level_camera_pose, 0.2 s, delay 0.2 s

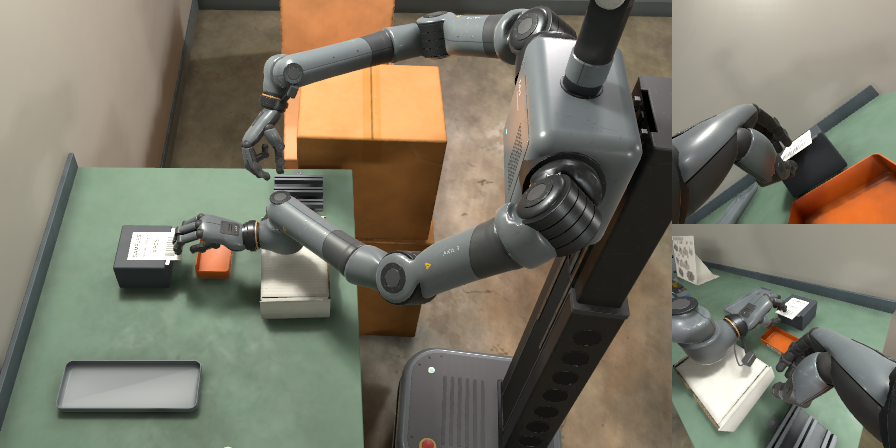R -110 1183 1145, 37 77 -51, -91 19 -37, 16, tips 16 31 124, 25 63 124, 6 63 124, -13 40 66. L -282 1244 981, -73 69 -2, 69 73 0, 22, tips 17 -28 123, 25 -66 125, 6 -66 124, -14 -66 121. Base. Camera 1332, 2 77 64, 100 -3 0
R473796536537577449409519463016t500500500i500500500m500500500r500500500 L429811495427569498569573500022t500500500i500500500m500500500r500500500 B500500500

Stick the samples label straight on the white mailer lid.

L423813496428569497569572500011t500495500i499506500m500505500r500505500
